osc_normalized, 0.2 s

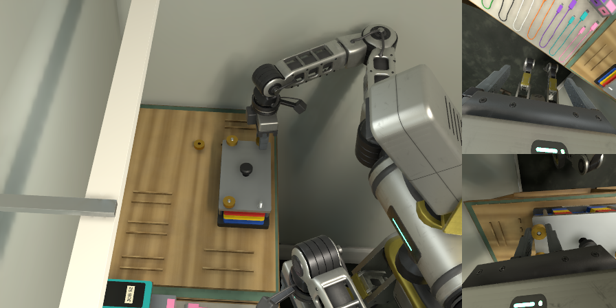R 206 -470 923, -1 0 -100, 18 98 0, 27. L 347 75 1075, 0 0 -100, 0 -100 0, 110. Base. Camera 655 486 2103, -23 -60 -76, -95 31 4

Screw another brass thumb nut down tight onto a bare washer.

[-0.001, 0.003, -0.001, -0.017, -0.004, -0.656, 1.00, 0.000, 0.000, 0.000, 0.000, 0.000, 0.000, -1.00, 0.000, 0.000, 0.000]
